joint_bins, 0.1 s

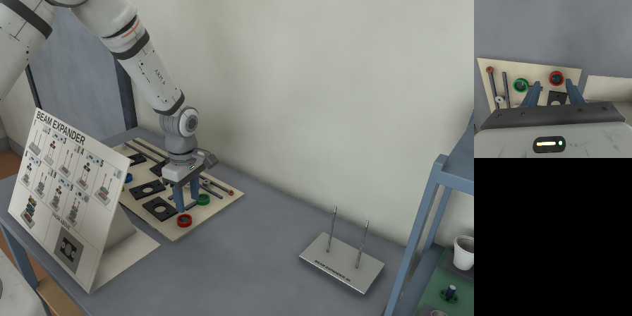R joints -2 41 111 -3 29 84, 558 14 77, 0 -2 -100, -98 -18 1, 51. Torso joints 558. Base. Camera 93 -557 629, 65 57 -51, 66 -75 0

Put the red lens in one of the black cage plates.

127 131 129 130 124 130 117 128 128 128 128
